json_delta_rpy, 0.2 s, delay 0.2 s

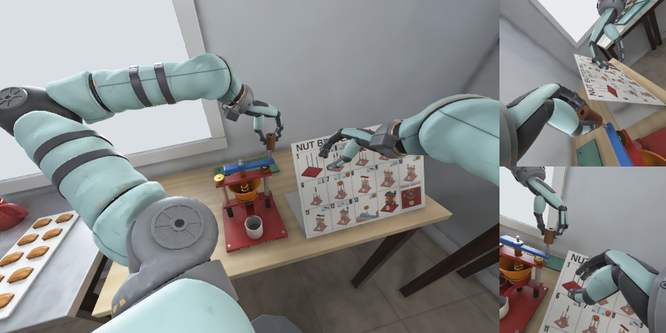R 427 242 1109, -32 39 -86, 54 82 17, 26, tips 13 20 105, 20 59 105, 6 59 105. L 367 379 1136, 8 -3 -100, -97 24 -9, 17, tips 13 -23 104, 18 -54 105, 3 -51 104. Base. Head 55 35. Camera 117 75 1367, 39 67 -63, 81 -57 -11

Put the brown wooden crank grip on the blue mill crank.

{"left": {"position": {"x": 0.1, "y": 0.7, "z": -3.2}, "grip": 0.03, "index": {"index_x": -0.1, "index_y": 1.9, "index_z": -0.3}, "middle": {"middle_x": 0.8, "middle_y": -1.3, "middle_z": 1.0}}}
